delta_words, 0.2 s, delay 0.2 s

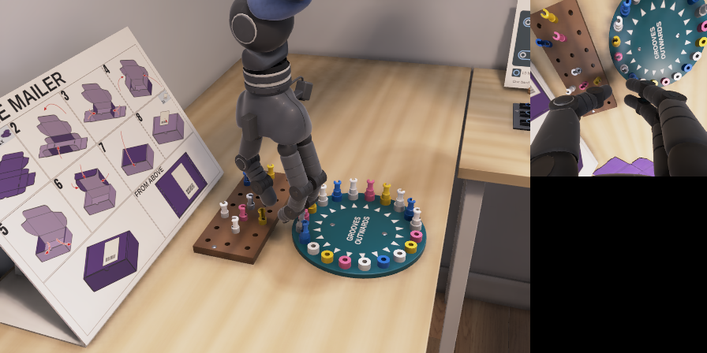R -1 459 671, 5 100 2, 74 -2 -67, 21, tips 0 -23 177, 15 21 178, -15 21 178. Base. Camera 538, -3 53 85, 100 5 0

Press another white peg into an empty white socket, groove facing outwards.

R left 55 away 33 tipnear 1 cw 34 open 1t500500500i500500500m500500500 B500500500
